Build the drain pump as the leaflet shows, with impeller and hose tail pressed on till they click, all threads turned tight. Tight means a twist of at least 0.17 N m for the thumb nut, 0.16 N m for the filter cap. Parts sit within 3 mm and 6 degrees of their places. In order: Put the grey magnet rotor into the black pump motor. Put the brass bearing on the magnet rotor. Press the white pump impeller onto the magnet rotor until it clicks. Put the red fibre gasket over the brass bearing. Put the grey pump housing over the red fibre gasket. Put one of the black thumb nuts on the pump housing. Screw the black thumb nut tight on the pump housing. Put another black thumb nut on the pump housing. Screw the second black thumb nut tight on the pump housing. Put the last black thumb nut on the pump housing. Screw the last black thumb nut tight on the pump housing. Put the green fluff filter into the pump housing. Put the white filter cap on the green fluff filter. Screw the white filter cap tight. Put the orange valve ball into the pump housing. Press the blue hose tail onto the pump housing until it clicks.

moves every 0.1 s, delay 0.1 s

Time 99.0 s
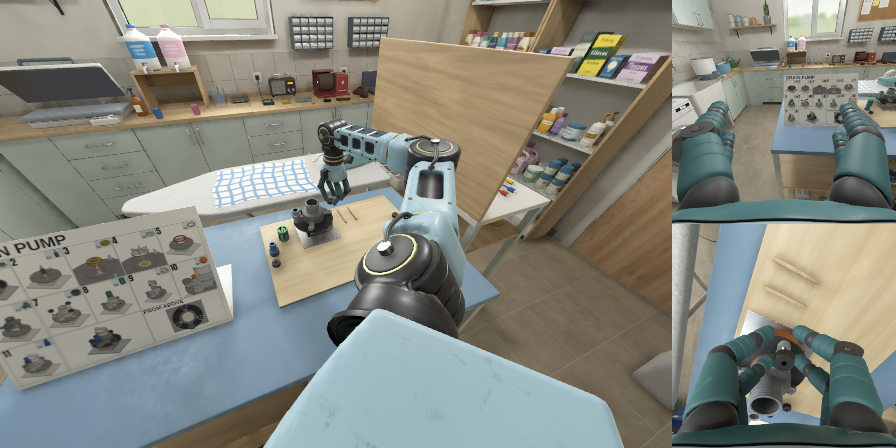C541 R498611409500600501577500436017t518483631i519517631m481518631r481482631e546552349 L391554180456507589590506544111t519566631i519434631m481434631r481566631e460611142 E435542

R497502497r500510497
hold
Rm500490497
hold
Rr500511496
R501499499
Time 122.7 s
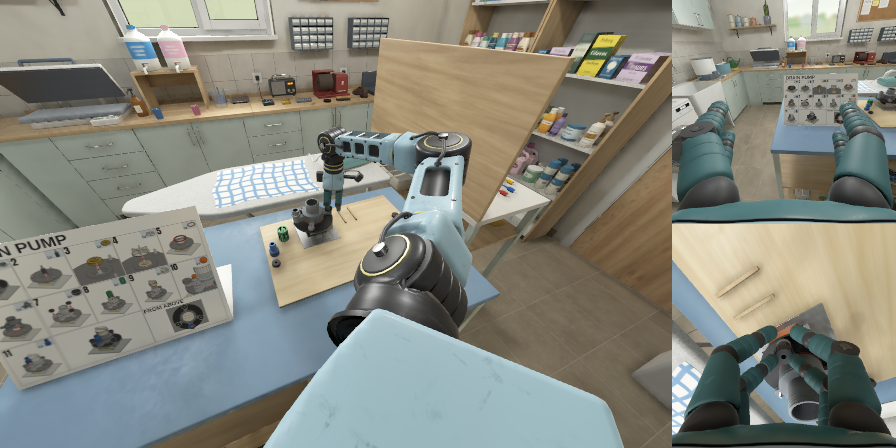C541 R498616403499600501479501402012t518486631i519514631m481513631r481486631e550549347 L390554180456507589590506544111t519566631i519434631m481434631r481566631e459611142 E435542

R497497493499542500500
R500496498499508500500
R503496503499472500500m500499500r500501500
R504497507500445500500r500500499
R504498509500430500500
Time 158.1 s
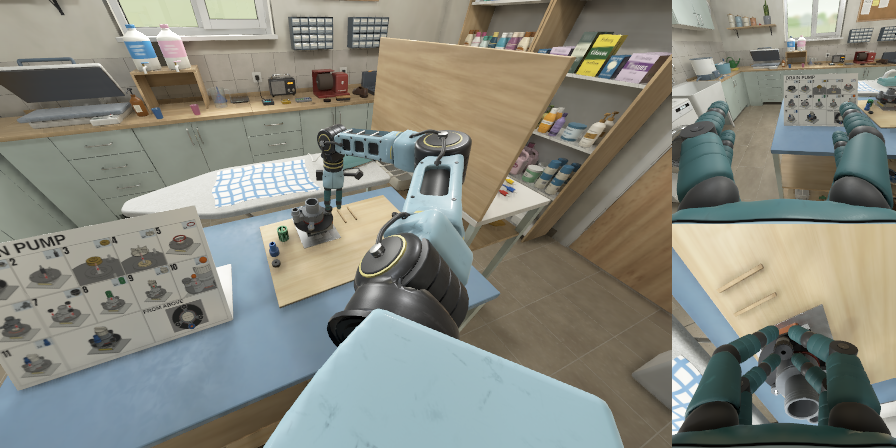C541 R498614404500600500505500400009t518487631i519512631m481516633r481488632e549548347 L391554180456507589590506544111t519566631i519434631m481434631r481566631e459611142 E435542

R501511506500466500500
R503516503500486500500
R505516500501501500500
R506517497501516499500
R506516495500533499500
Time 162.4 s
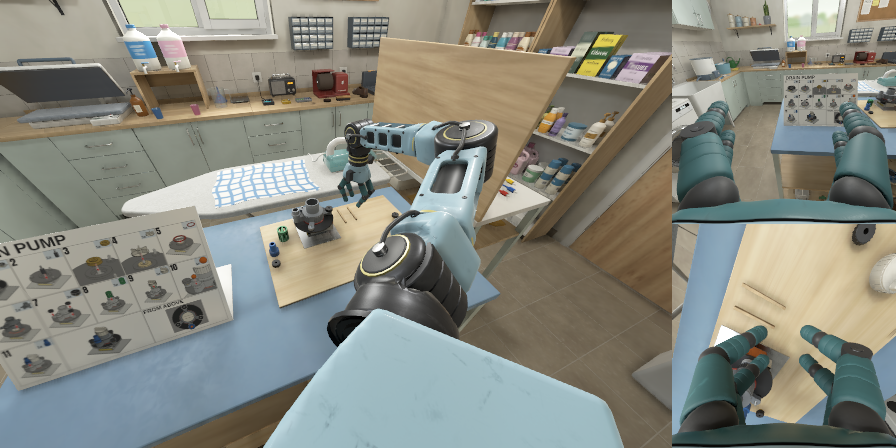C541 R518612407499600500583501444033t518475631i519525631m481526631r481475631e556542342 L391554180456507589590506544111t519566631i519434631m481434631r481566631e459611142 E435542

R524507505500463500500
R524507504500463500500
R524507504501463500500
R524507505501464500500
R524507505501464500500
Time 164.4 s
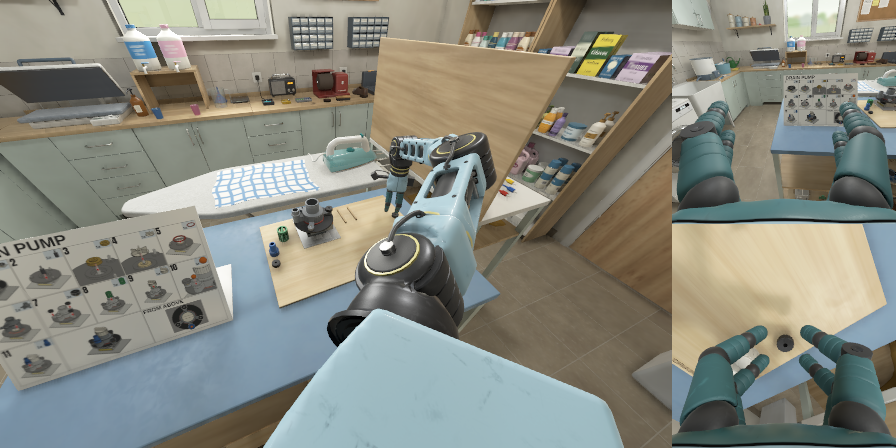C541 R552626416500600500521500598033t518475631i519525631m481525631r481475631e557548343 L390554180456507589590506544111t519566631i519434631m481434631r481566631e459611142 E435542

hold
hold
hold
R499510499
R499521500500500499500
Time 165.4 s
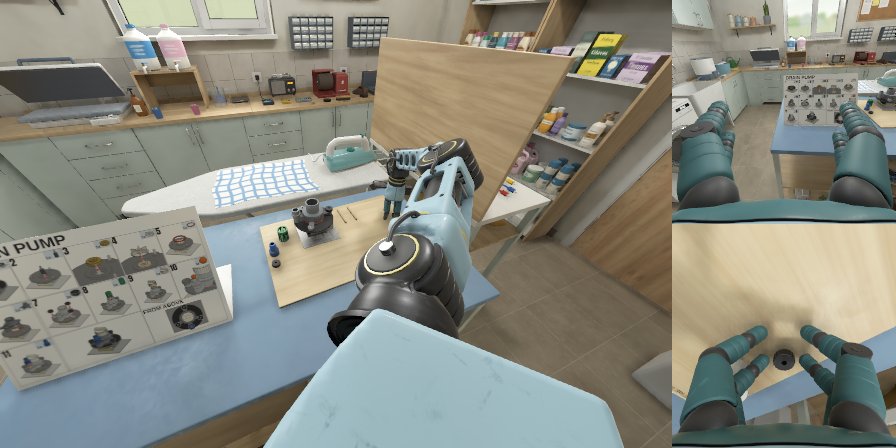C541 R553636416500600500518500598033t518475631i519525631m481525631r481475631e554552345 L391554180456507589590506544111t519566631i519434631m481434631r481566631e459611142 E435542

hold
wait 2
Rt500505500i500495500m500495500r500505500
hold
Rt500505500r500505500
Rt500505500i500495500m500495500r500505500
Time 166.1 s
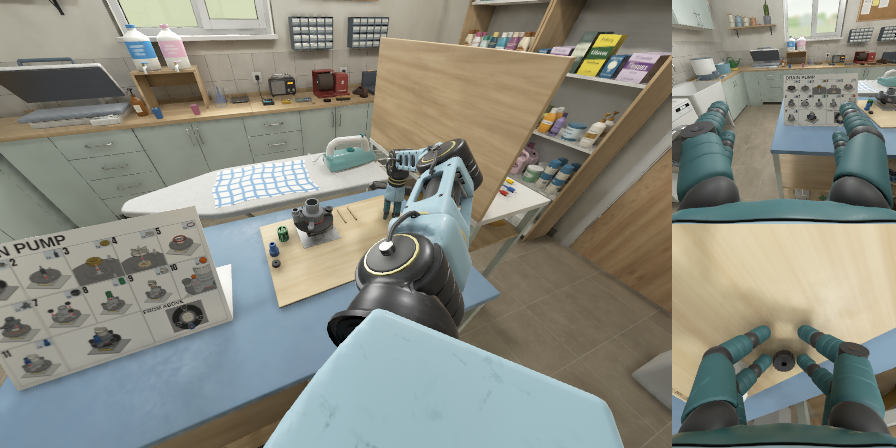C541 R553636416501600500518500598025t518479631i519521631m481522631r481478631e554552345 L390554180456507589590506544111t519566631i519434631m481434631r481566631e459611142 E435542

Rm500495500r500504500
Rt500508497i500489496m500488496r500512496
Rt500515494i500477490m500476490r500524490
Rt500499500i500500501m500498500r500502500
hold
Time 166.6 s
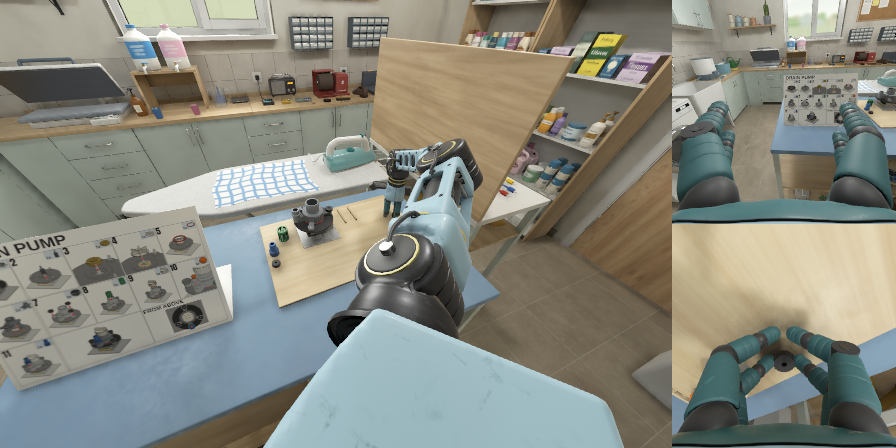C541 R553636416501600500518500598000t518492628i519506626m481518631r481483631e554552345 L390554180456507589590506544111t519566631i519434631m481434631r481566631e459611142 E435542

hold
Ri500506502m500497500r500503500
Rm500496500
R500500499r500504499
Rm500495499
Rr500504499
R499500499m500495498r500505499
Rm500494498
hold
R500500499m500494498r500506498
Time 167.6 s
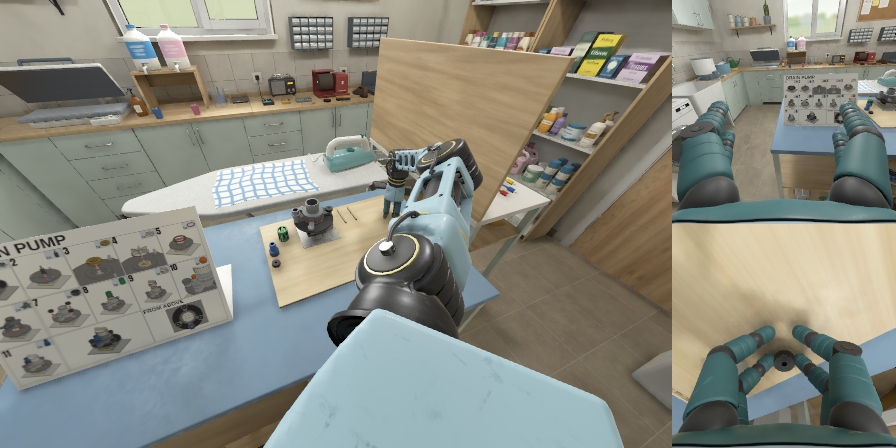C541 R552636416501600500518500598016t518484631i519516631m481518632r481482632e554552345 L390554180456507589590506544111t519566631i519434631m481434631r481566631e459611142 E435542

Rm500493498
hold
R500493499r500506498
R500480499r500507498
R491468498m500492498
R474460497
R454461495m500492497
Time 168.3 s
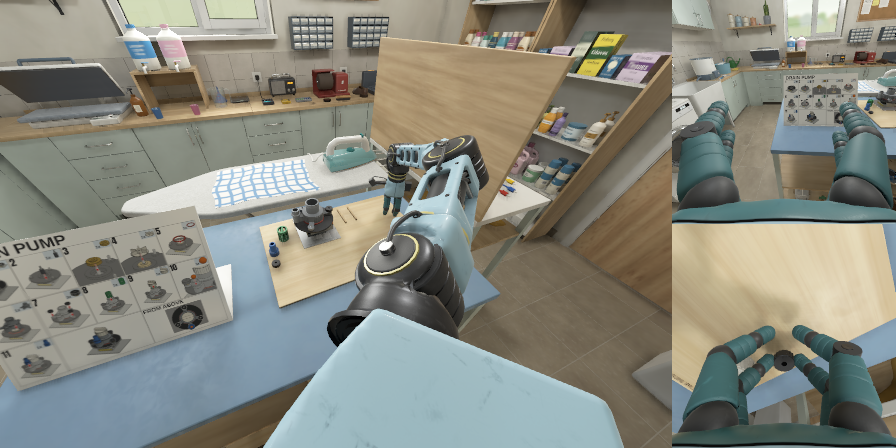C541 R551630416501600500518500598017t518484631i519516631m481518632r481482632e555550344 L390554180456507589590506544111t519566631i519434631m481434631r481566631e459611142 E435542

R438464494r500508497
R429468493m500491497
R425469493r500509497
R424470492500499501500m500491497
R424471492
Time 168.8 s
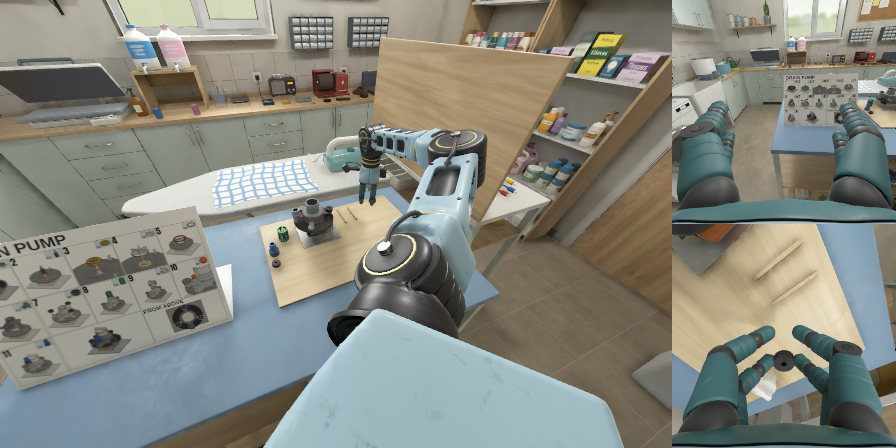C541 R525616414501600500518500598017t518484631i519516631m481518631r481482631e555547344 L391554180456507589590506544111t519566631i519434631m481434631r481566631e459611142 E435542

R423471492
R423471492m500490497r500510497
R423471492500500500500
R423471492e447520516
R423472492e439514513
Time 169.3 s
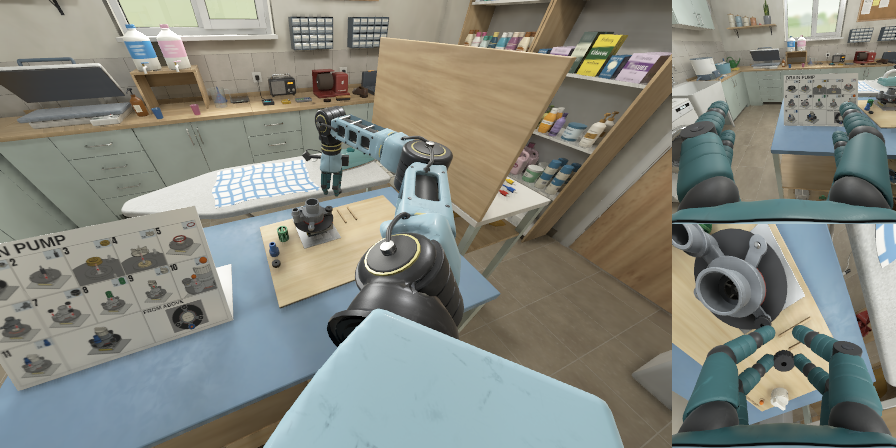C541 R494604411501600500517500599017t518483631i519516631m481518631r481482631e543553350 L391554180456507589590506544111t519566631i519434631m481434631r481566631e459611142 E435542

R422472492m500490496r500511496
R432487492501499500500m500489496
R448513494
R468535495r500512496
R485542498
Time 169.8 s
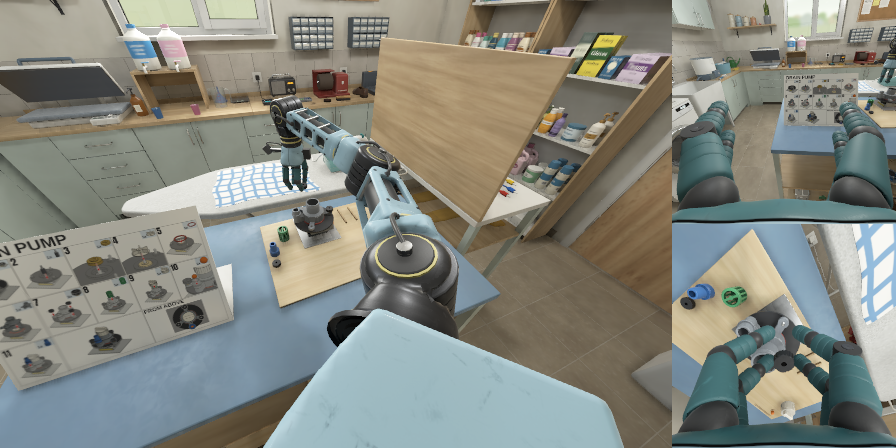C541 R468600409501600500517500599017t518483631i519516631m481518631r481482631e520558354 L391555180456507589590506544111t519566631i519434631m481434631r481566631e460611142 E435542

R496534499
R500520499m500488496
Rr500513496
hold
hold
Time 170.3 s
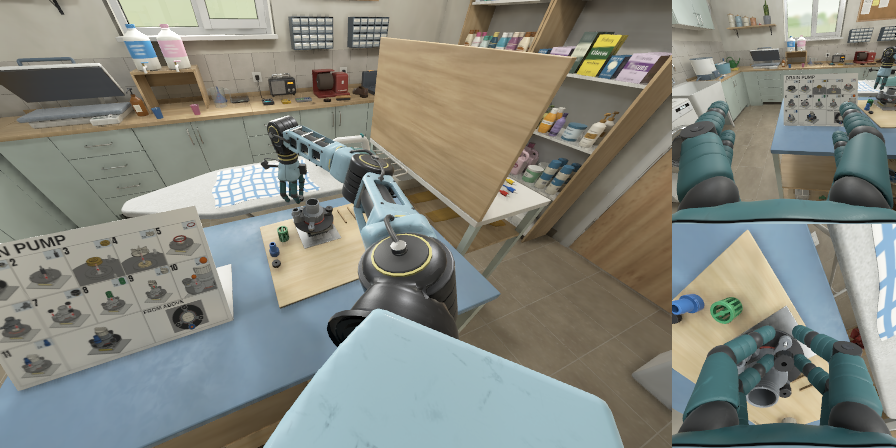C541 R465611409501600500516499599017t518483631i519516631m481518631r481482631e517562353 L391554180456507589590506544111t519566631i519434631m481434631r481566631e460611142 E435542

hold
hold
Rm500487496r500514495
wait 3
R503506500m500486495r500514495
R504513500499499501500
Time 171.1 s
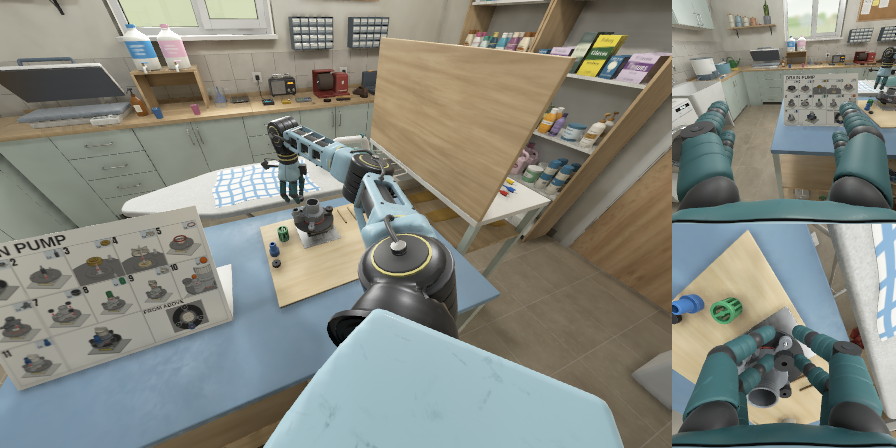C541 R465611409501600501516499599017t518483631i519516631m481518632r481482631e517562353 L391554180456507589590506544111t519566631i519434631m481434631r481566631e460611142 E435542

R504517500r500515495
R503516500
R502512500
R502510499r500515494
Rm500485494
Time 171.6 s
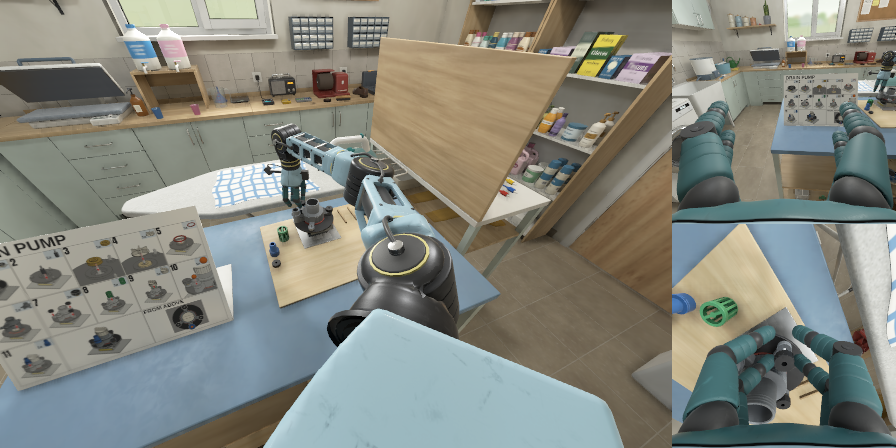C541 R466617409500600499516501599017t518483631i519516631m481518631r481483631e518563353 L391554180456507589590506544111t519566631i519434631m481434631r481566631e460611142 E435542

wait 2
Rm500485494
Rr500516494
Rm500484494
R501500501500509500500
R502501503500524500500
R503501505500538500500
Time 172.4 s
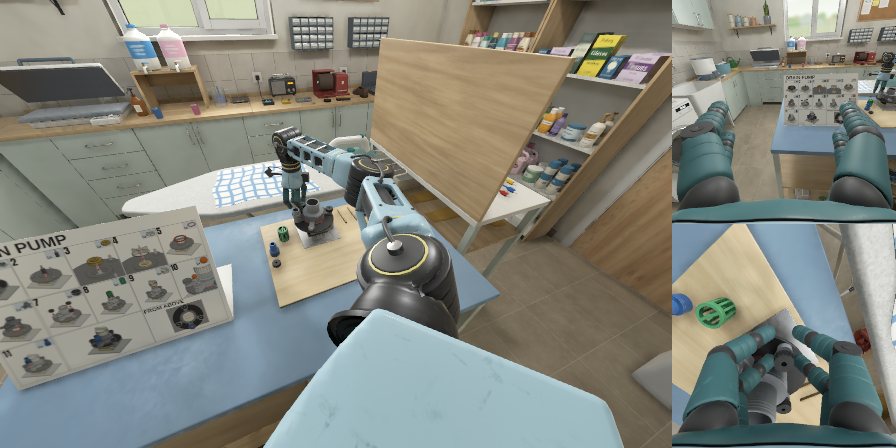C541 R466618409500600500517500598017t518483631i519516631m481517631r481482631e518564353 L391555180456507589590506544111t519566631i519434631m481434631r481566631e460612142 E435542

R505501506500546500500
R506500506500550500500r500517493
R507500505500551500500
R507500504501551500500m500483494
R508500503501551500500
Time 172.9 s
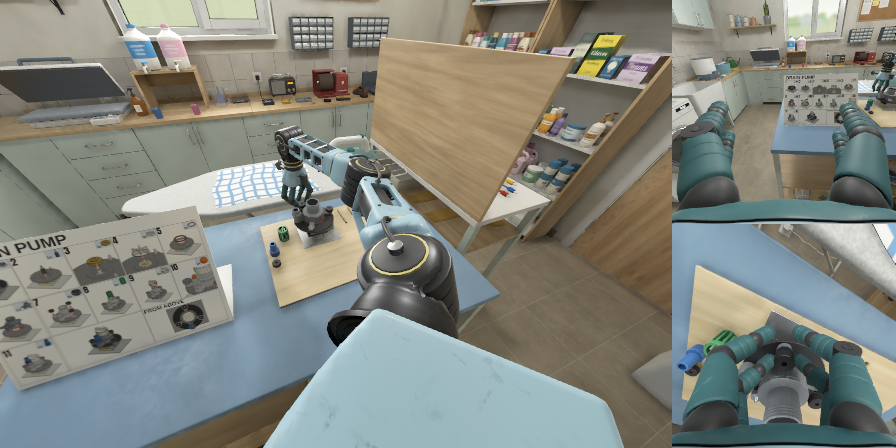C541 R467618411500600499570501571017t518483631i519516631m481518631r481483631e516564353 L391555180456507589590506544111t519566631i519434631m481434631r481566631e460611142 E435542

R507500502501543500500
R505500501500527500500
R503500500500513500500r500517493
R502500499m500482493
hold
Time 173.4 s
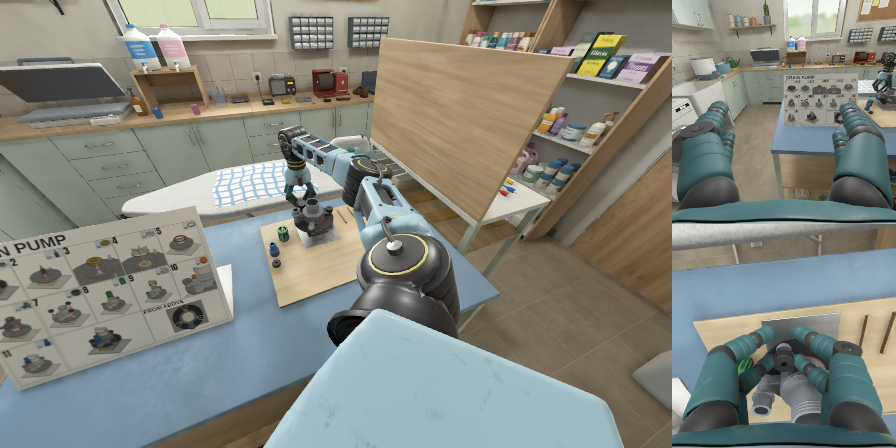C541 R469618413500600499596501527017t518483631i519516631m481518631r481483631e517564353 L391554180456507589590506544111t519566631i519434631m481434631r481566631e460612142 E435542

Rr500518493
Rt500495500i500505500m500487494r500513494
Rm500488494r500512494
Rr500511494
Rm500490495r500511495
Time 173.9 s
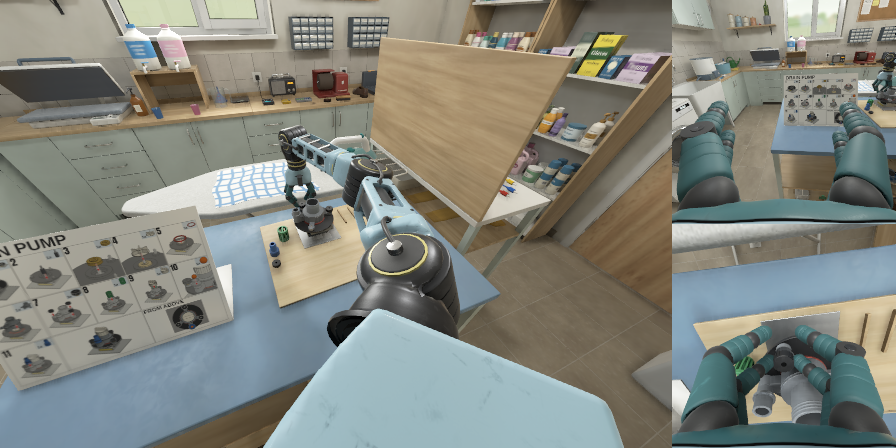C541 R470618413500600500597500526024t518479631i519520631m481517630r481482630e517564353 L391554180456507589590506544111t519566631i519434631m481434631r481566631e460611142 E435542

R500499498500497500500
R498495497500483500500m500491496r500510496
R495491496500465500500m500492497
R493487494500448500500m500492498r500509497
R493484492500441500500m500493498r500508497
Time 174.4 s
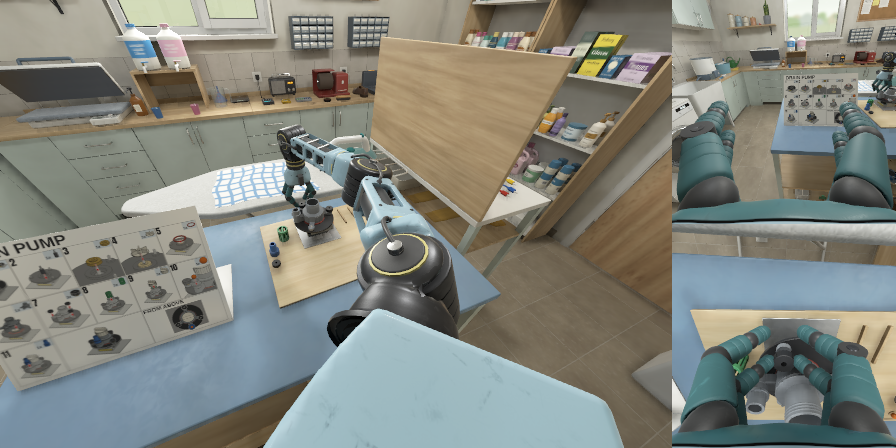C541 R469618412500600499588500547026t518479631i519521631m481518630r481482630e517564352 L391554180456507589590506544111t519566631i519434631m481434631r481566631e460611142 E435542

R495487493500454500500m500493498
Rm500497499r500503499
Rm500506502r500493503
Rm500509503r500491504
Rr500491503
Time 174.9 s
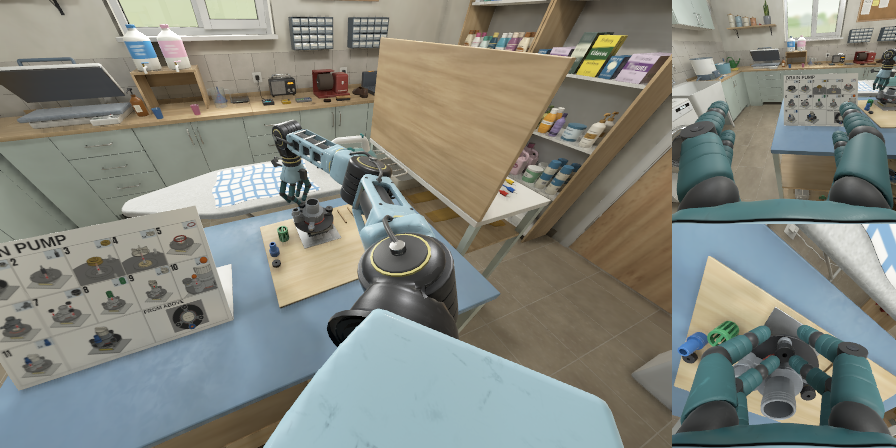C541 R467614411500600500556500583026t518479631i519521631m481515629r481485629e516563353 L391555180456507589590506544111t519566631i519434631m481434631r481566631e460612142 E435542

Rm500505501
hold
hold
R500499496500482501500t500504500i500495500m500495500r500505500
R499499493500465501500m500496500
R499499491500451501500t500504500i500495500m500496500
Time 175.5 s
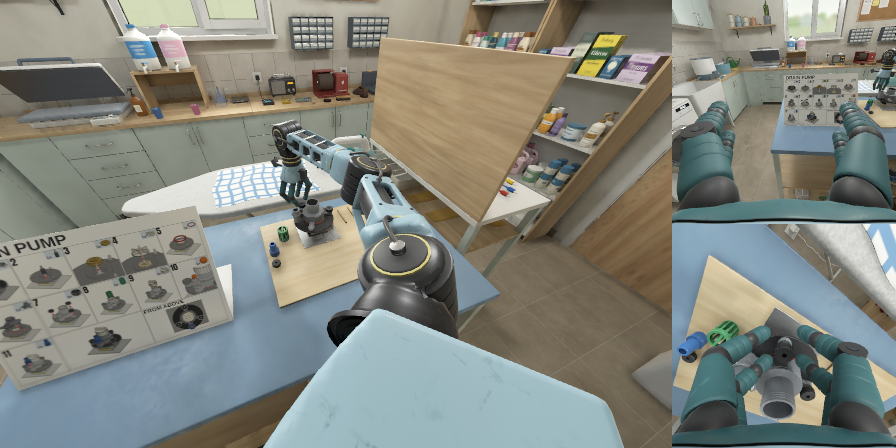C541 R467614411500600499553500585025t518479631i519521631m481521631r481479631e517563353 L391554180456507589590506544111t519566631i519434631m481434631r481566631e460611142 E435542

R499499490500447500500t500504500i500496500m500496500r500504500
R500499490500445500500t500503499i500494498m500495498r500505498
R501499491500448500500t500513495i500479491m500480491r500521491
R502499493500462500500t500504499i500492498m500493498r500508498
R502500496t500511496i500483492m500483493r500517492
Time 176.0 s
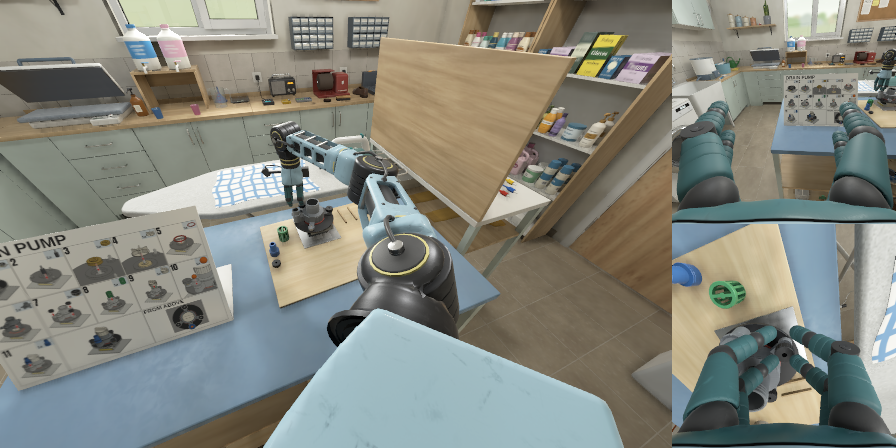C541 R466614407500600500483500599007t518487629i519510629m481511629r481489629e520562353 L391554180456507589590506544111t519566631i519434631m481434631r481566631e460611142 E435542

R501503498t500495503i500510504m500507504r500492504
R500506499500502500500
R499505503500524500500i500510504r500492503
R500503507500547500500m500505502
R501503510500565500500m500505502r500494502
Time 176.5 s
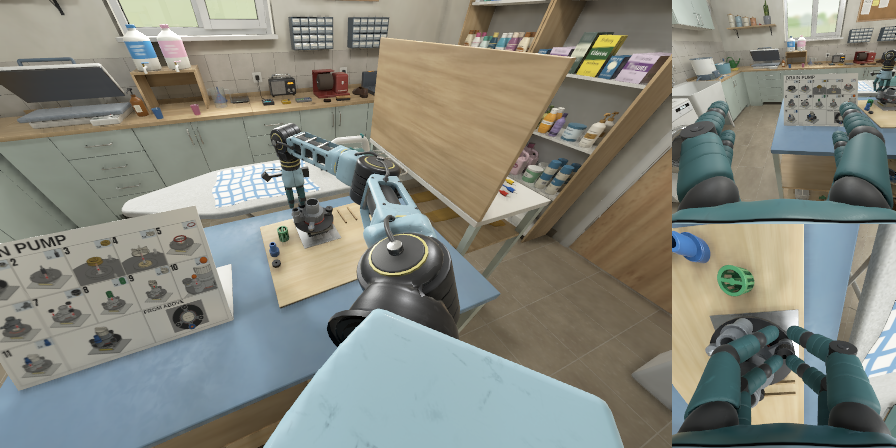C541 R466615407500600500472500596009t518487631i519512630m481510629r481491629e521563353 L391555180456507589590506544111t519566631i519434631m481434631r481566631e460612142 E435542

R503503511500574500500m500506502r500493502
R506503511500577500500m500507502r500493502
R508503510500577500500m500507503r500493503
R510503509500577500500m500508503r500498501
R513503507500577500500r500501500
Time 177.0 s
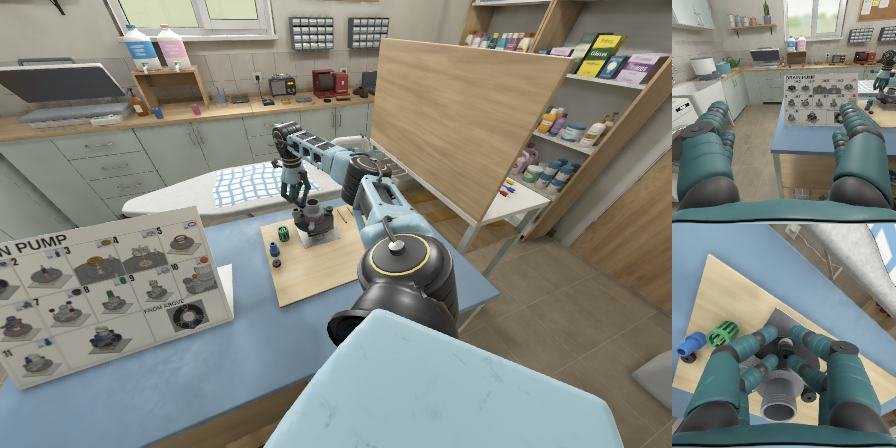C541 R467615411500600499564500577011t518486631i519514631m481511629r481484631e517563353 L391555180456507589590506544111t519566631i519434631m481434631r481566631e460612142 E435542

R514503504501578500500m500508503
R514502502501574500500m500509504r500502499
R511499500501553500500m500510504
R506497499500526500500m500511505
R500497499500488500500m500511504
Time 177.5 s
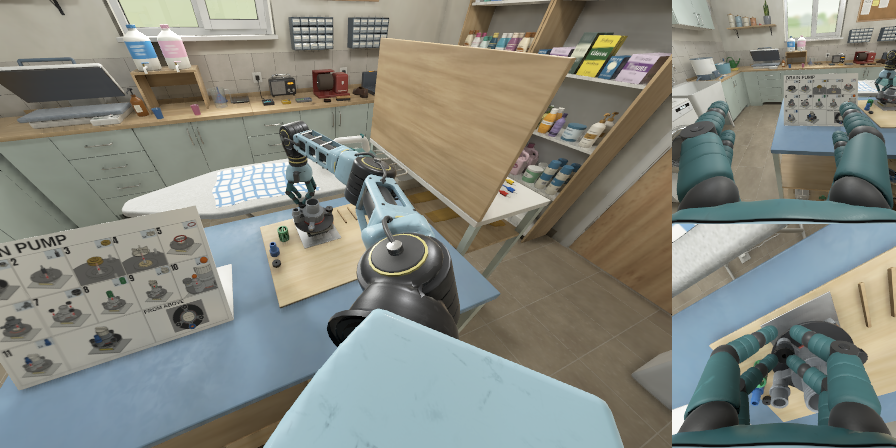C541 R471615413500600500599500486011t518486631i519514631m481511630r481485631e519563353 L391555180456507589590506544111t519566631i519434631m481434631r481566631e460612142 E435542

R493497499500457500500m500501500
R490497498500436500500m500497498
R489498496500427500500m500495498
R490498493500425501500
R492499491500424501500m500497499
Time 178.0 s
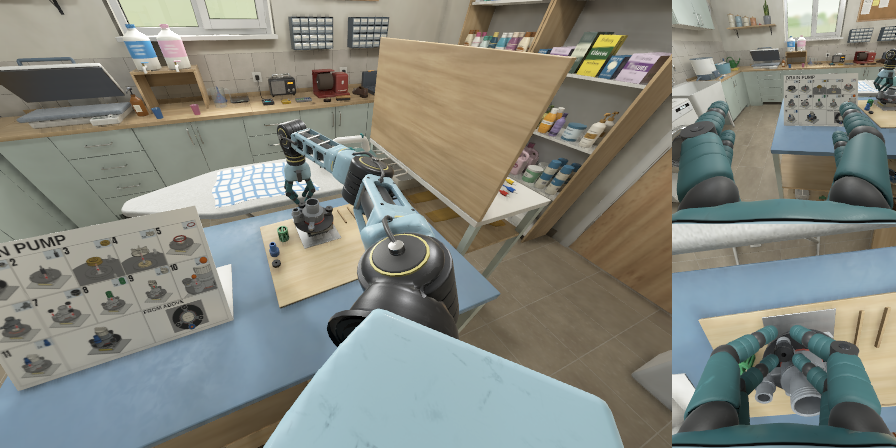C541 R469614412500600499593500537011t518486631i519514631m481517632r481486631e517563353 L391554180456507589590506544111t519566631i519434631m481434631r481566631e460611142 E435542

R494499490500424501500
R496499488500424501500
R498499487500424501500
R500500487500428500500
R501503491500448500500
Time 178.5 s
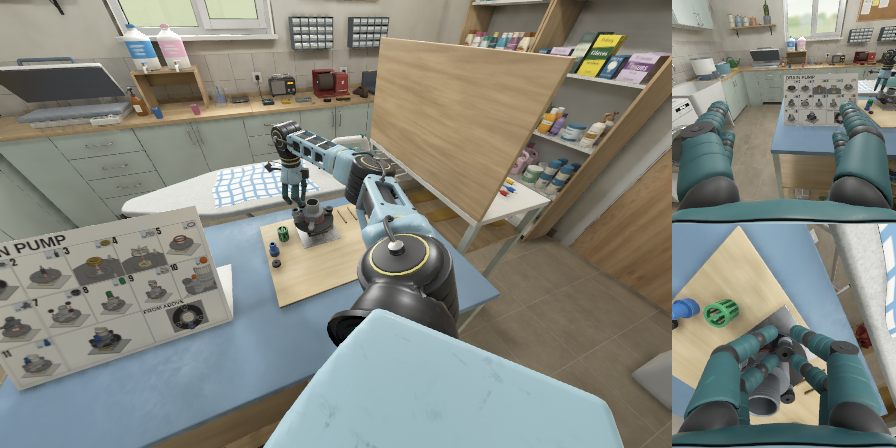C541 R466614408500600500512500599011t518486631i519514631m481514631r481486631e519563353 L391554180456507589590506544111t519566631i519434631m481434631r481566631e460611142 E435542

R501505495500475500500
R500505502500513500500
R500503507500544500500
R501502510499564500500
R503502511499574500500
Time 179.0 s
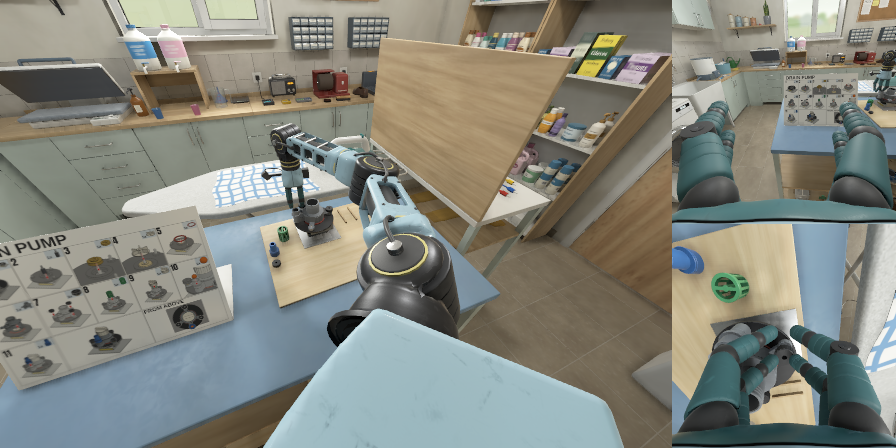C541 R466615408500600500486500599011t518486631i519514631m481514631r481486631e520563353 L391555180456507589590506544111t519566631i519434631m481434631r481566631e460612142 E435542

R506502511500577500500
R508502510500578500500
R510502508500577500500m500501501
R512502506500577500500
R513502503500578500500
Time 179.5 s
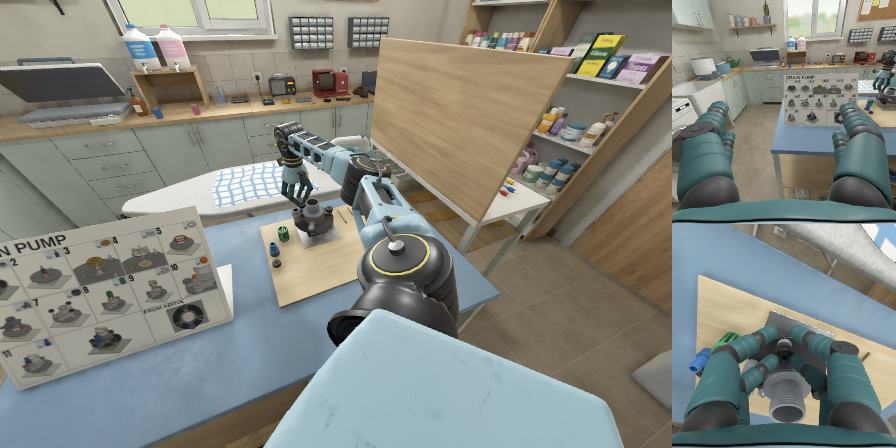C541 R468615412500600499579501562011t518486631i519514631m481514630r481486631e516563353 L391555180456507589590506544111t519566631i519434631m481434631r481566631e460612142 E435542

R513502501500574499500
R510502499500554499500m500502502
hold
R503502499501512500500r500501500
hold
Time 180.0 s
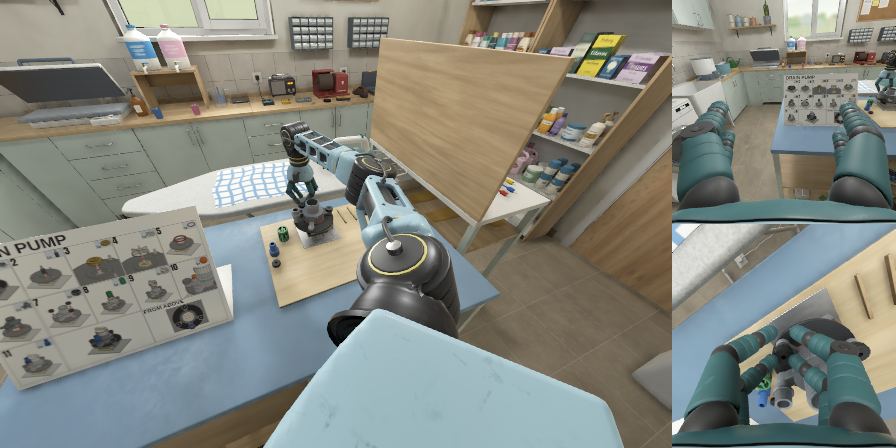C541 R472615413500600499598500480011t518486631i519514631m481513631r481485631e519563353 L391554180456507589590506544111t519566631i519434631m481434631r481566631e460612142 E435542

Rm500503502r500502500
R501502500500501500500m500504502
hold
hold
Rm500505501r500502500
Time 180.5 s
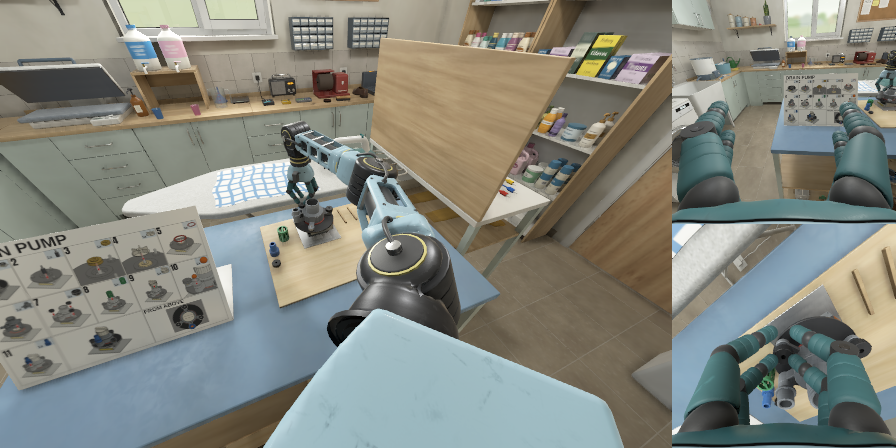C541 R472615413500600499597500477011t518486631i519514631m481513631r481485631e519563353 L391555180456507589590506544111t519566631i519434631m481434631r481566631e460612142 E435542

R501500499
R501497499r500502500
R499496499500488500500
R495496499500465500500m500501500r500502499
R491497498501443500500m500498499
R489498497501431500500r500499500
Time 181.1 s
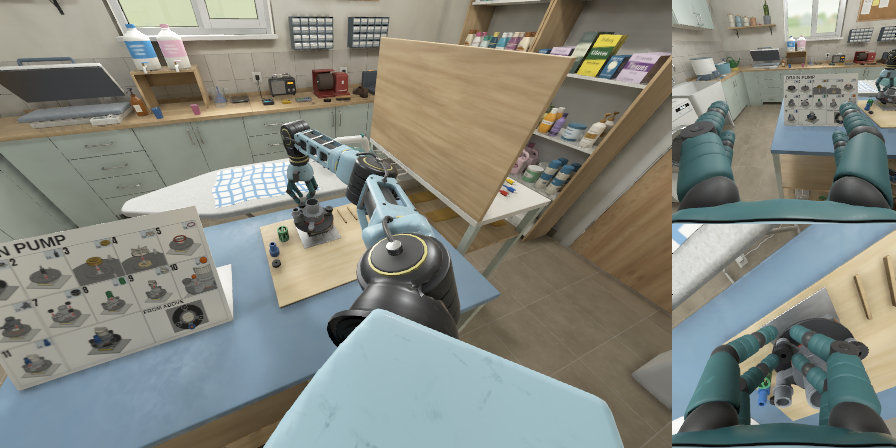C541 R471615413500600499599500489011t518486631i519514631m481517632r481487631e519563353 L391554180456507589590506544111t519566631i519434631m481434631r481566631e460611142 E435542

R489498495501426501500
R490499492500424501500
R493499490500424500500m500499500r500499500
R495499489500424500500
R497499488500424500500
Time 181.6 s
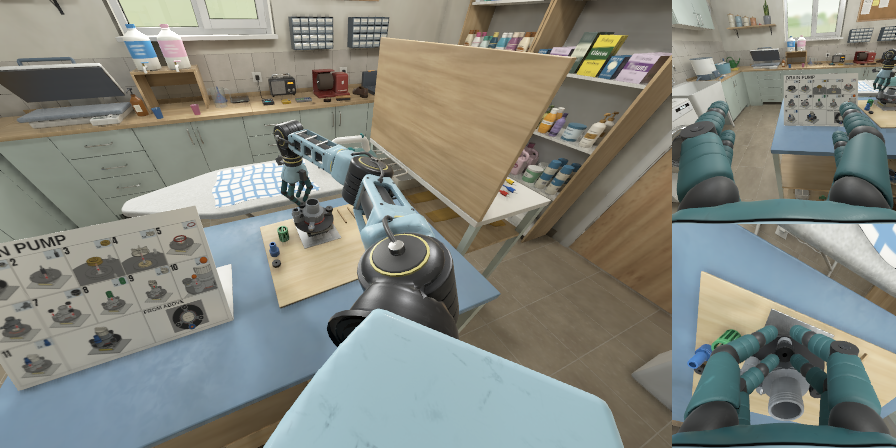C541 R467614411500600500561500579011t518486631i519514631m481515631r481486631e517563353 L391554180456507589590506544111t519566631i519434631m481434631r481566631e460611142 E435542

R499499487500424500500
R501501489500436500500
R501504492499459500500
R501506498499494500500
R500504504499530500500
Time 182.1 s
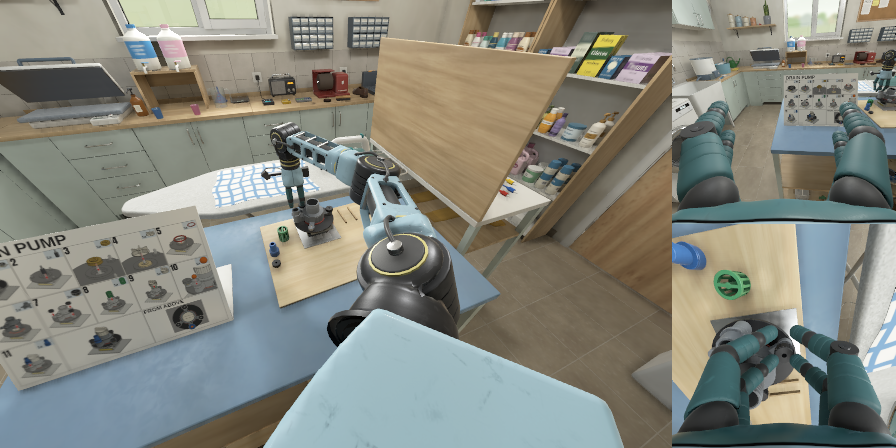C541 R466615407500600500471500596011t518486631i519514631m481514631r481486631e521563353 L391554180456507589590506544111t519566631i519434631m481434631r481566631e460612142 E435542

R500502509500556500500
R502502511500571500500
R505502511500576500500
R507502510500577500500
R510502509500577500500
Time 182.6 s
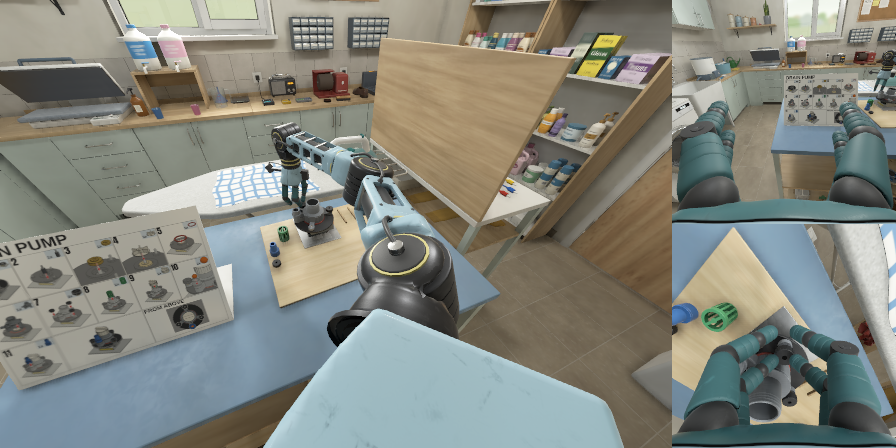C541 R466615410500600500536500593011t518486631i519514631m481514631r481486631e517563353 L391555180456507589590506544111t519566631i519434631m481434631r481566631e460612142 E435542

R511502507500578500500
R513502505501578500500m500500501
R513501502500578500500
R512500500500565500500
R508497499500542500500
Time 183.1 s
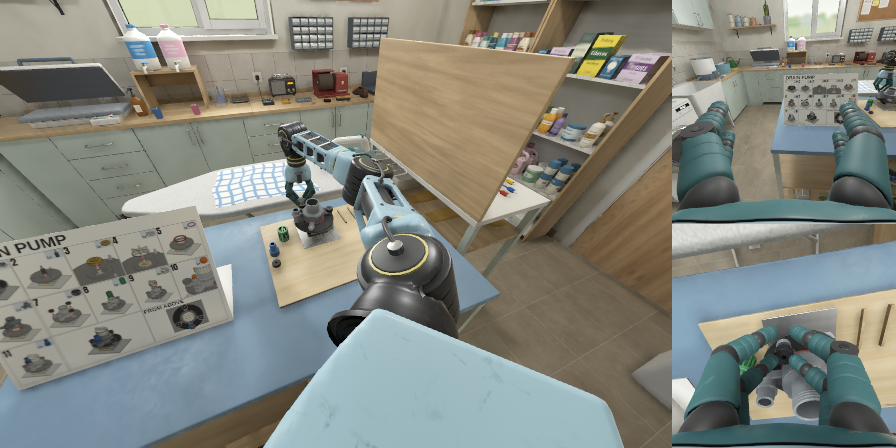C541 R470615413500600500599500512011t518486631i519514631m481513631r481485631e518563353 L391555180456507589590506544111t519566631i519434631m481434631r481566631e460612142 E435542

R502495499500507500500r500501500
R496495499501471500500m500501501
R491497498501445500500
R489498496501431500500m500500499
R490499495500426500500m500500499
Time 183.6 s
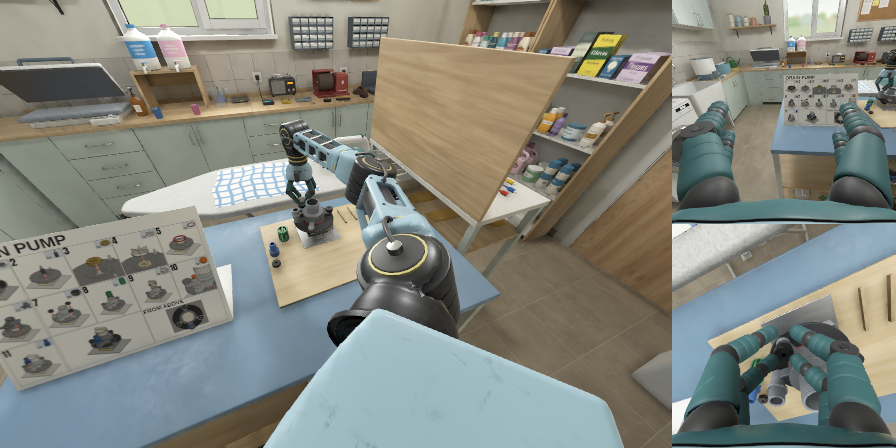C541 R470614412500600500600500507011t518486631i519514631m481514632r481486631e519563353 L391554180456507589590506544111t519566631i519434631m481434631r481566631e460611142 E435542

R491499493500424500500
R493499490500424500500
R494499489500424501500
R497499488500424501500
R499499487500424500500
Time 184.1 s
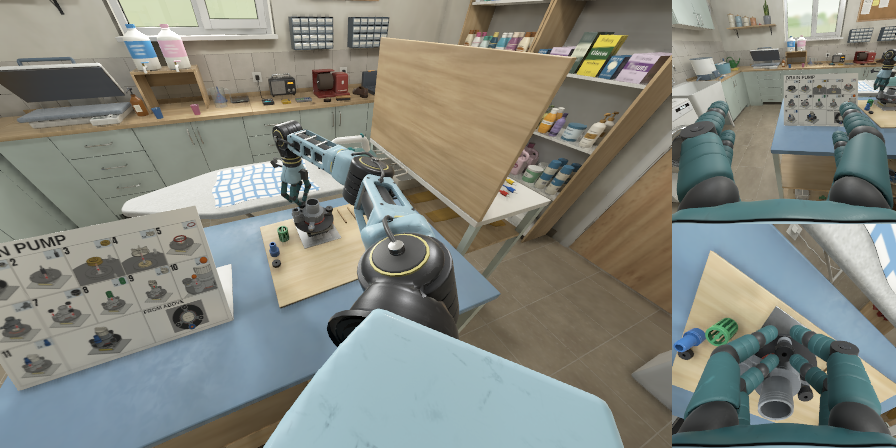C541 R467614410500600500543500590011t518486631i519514631m481514631r481486631e518563353 L391554180456507589590506544111t519566631i519434631m481434631r481566631e460611142 E435542

R501501489500437500500
R501504492500459500500
R501506498499494500500
R500504504499530500500
R500502509499556500500
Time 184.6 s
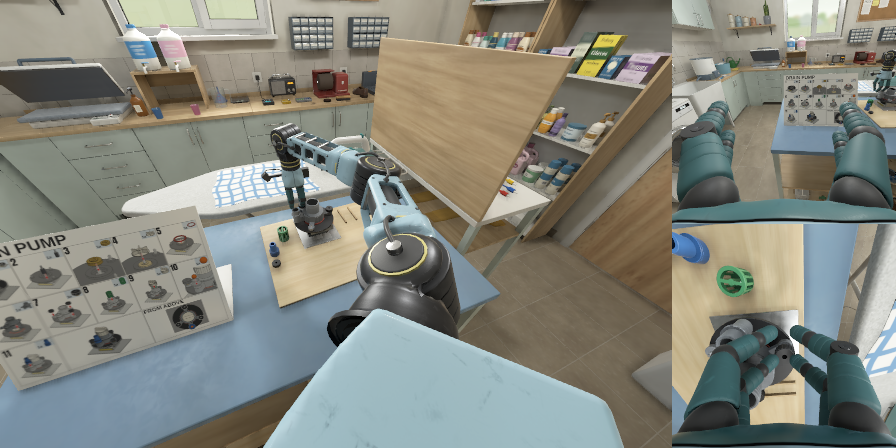C541 R466615407500600500469500595011t518486631i519514631m481514631r481486631e521563353 L391554180456507589590506544111t519566631i519434631m481434631r481566631e460612142 E435542

R502502511500570500500
R504502511500575500500m500500501
R507502511500577500500
R509502509500578500500r500499500
R511502507500578500500
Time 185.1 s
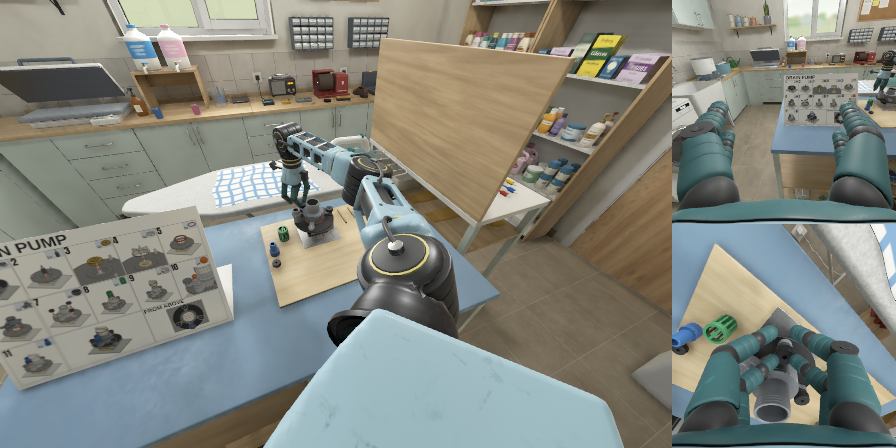C541 R467615411500600499555501584011t518486631i519514631m481514631r481486631e517563353 L391555180456507589590506544111t519566631i519434631m481434631r481566631e460612142 E435542

R513502505500578500500
R514502502500578499500
R511502500500565499500
R507502499500542500500
Rm500502501r500501500
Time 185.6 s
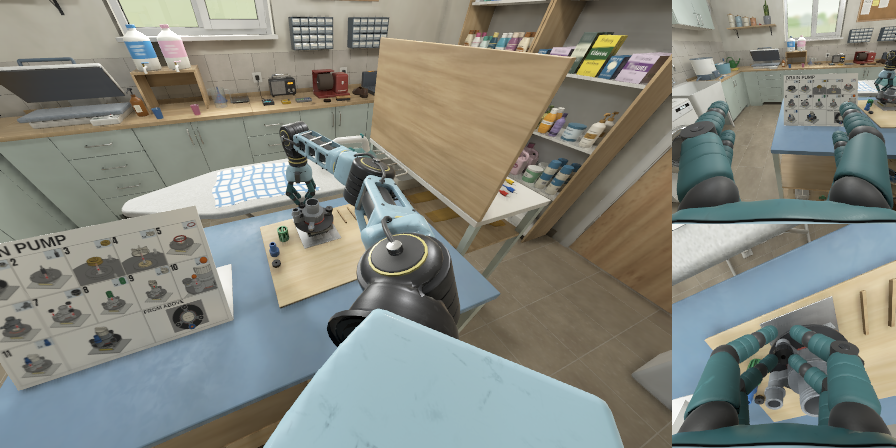C541 R471616413500600499600500493011t518486631i519514631m481513631r481485631e518563353 L391555180456507589590506544111t519566631i519434631m481434631r481566631e460612142 E435542

hold
hold
Rm500503501
R501501500m500503502r500501500
R501498499
R500496499501497499500r500502500
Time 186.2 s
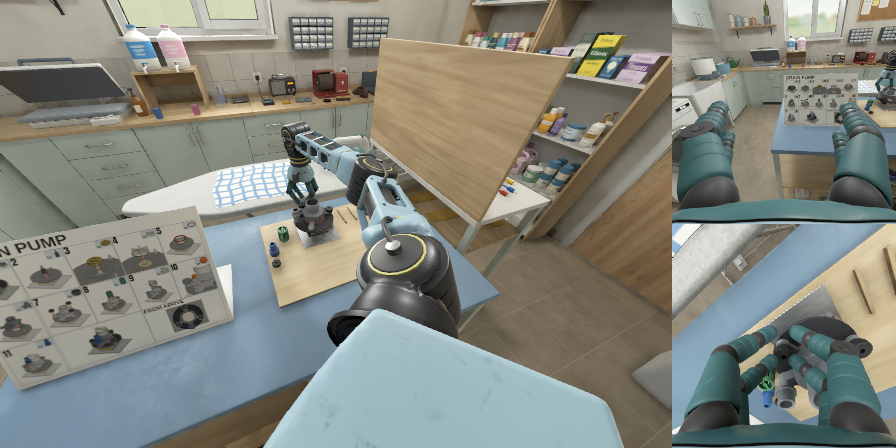C541 R472616413499600499597501476011t518486631i519514631m481513631r481485631e519563353 L391555180456507589590506544111t519566631i519434631m481434631r481566631e460611142 E435542

R497496499501477500500
R493496499501453500500r500501500
R490497497500435500500m500500499r500499500
R489498496500427500500m500499499r500499500
R490499494500425501500
